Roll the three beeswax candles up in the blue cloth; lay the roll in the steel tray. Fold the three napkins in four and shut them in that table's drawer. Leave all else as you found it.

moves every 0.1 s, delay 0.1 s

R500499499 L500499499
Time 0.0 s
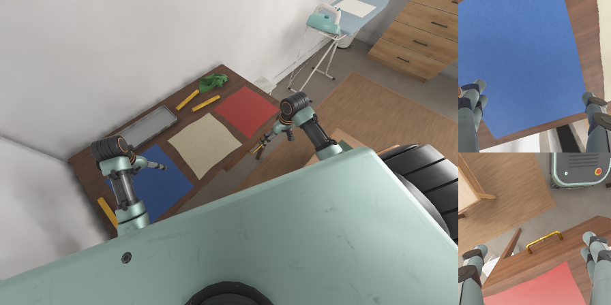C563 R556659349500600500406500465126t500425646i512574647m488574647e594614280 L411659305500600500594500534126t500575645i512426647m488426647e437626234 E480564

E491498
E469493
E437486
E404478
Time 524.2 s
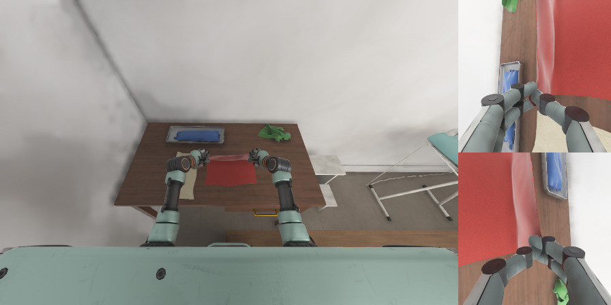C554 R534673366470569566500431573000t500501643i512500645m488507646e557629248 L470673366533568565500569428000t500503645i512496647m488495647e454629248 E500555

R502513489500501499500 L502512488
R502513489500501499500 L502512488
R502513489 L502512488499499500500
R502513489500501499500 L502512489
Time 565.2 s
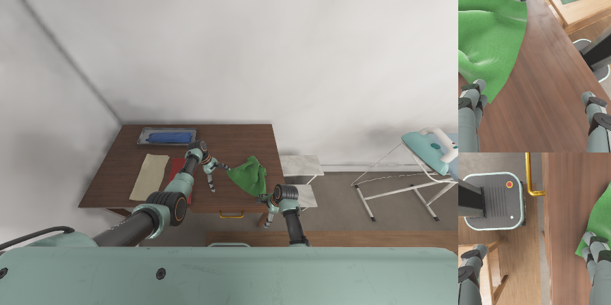C554 R543702304481598498500502600126t500425645i512574647m488574647e554630227 L487693343542588476450500413126t500575645i512426647m488426647e452616284 E500555

Rm500498500 L503511501
L503511501
L503511501
L503511501
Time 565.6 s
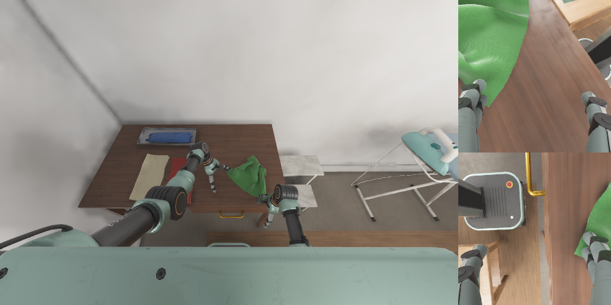C554 R543702303481598498500502600126t500425645i512574647m488573646e554630227 L489698344542587476450500413126t500575645i512426647m488426647e452613288 E500555

L503510502
L502509502
Rm500500501 L501507501
L500504500
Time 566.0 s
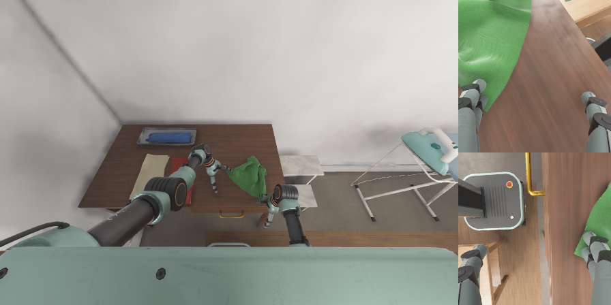C554 R543702303481598498500502600126t500425645i512574647m488574646e554630227 L490701344542587476450500413126t500575645i512426647m488426647e452608293 E500555

hold
hold
L500502500
R499502499 L500503500
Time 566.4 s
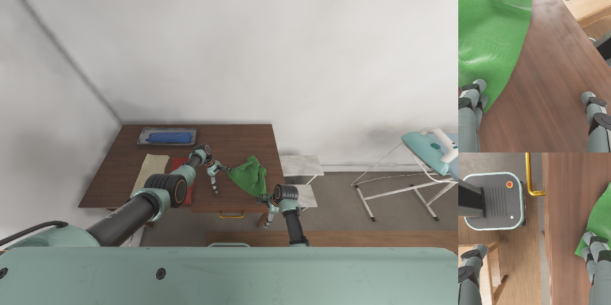C554 R543702303481598498500502600126t500425645i512574647m488574647e554630227 L490701344542588476450500413126t500575645i512426647m488426647e452608293 E500555

Rm500499500 L500503500
R499502499 L500503500
L501504500
R499503500
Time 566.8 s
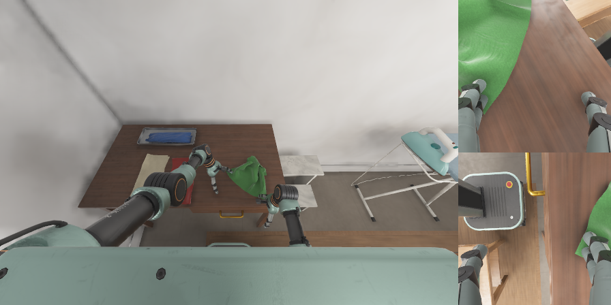C554 R543702303481598498500502600126t500425645i512574647m488574647e554630227 L490702344542588476450500413126t500575645i512426647m488426647e452606295 E500555

L500504499500500501500
R499502499 Lm500501500
hold
R498502499499500501500 L498503498499498501500
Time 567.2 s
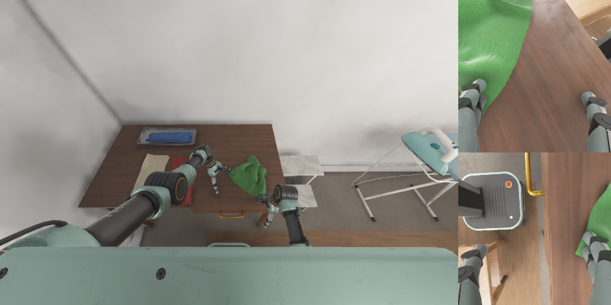C554 R543703304481598498500502600126t500425645i512574647m488575646e554630227 L491702345542588477450501413126t500575645i512426647m488425646e453607294 E500555

R498503499m500498501 L497503497499497501500m500502501
R498503499499500502500 L495503495500496502500
R497502498499500502500m500497501 L493503493500496502500m500504502
R496502498 L492504492499496501500
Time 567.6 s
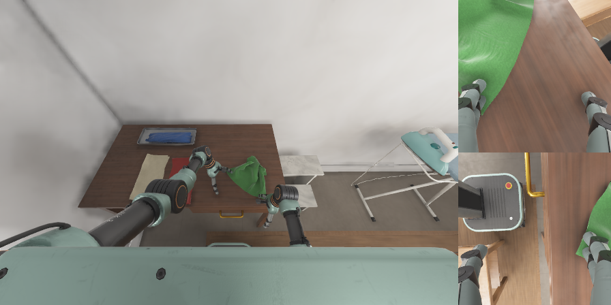C554 R543703304479598499500501600126t500425645i512574647m488575646e554630227 L490702343541589480454501411126t500575645i512426647m488423645e453614286 E500555

R496502498499500502500 L491504491499497501500m500506502
R495502498 L489505490499497502500
R495502498 L488505488499497502500m500507503
R495502497499499501500m500496502 L488505487499497501500m500509504
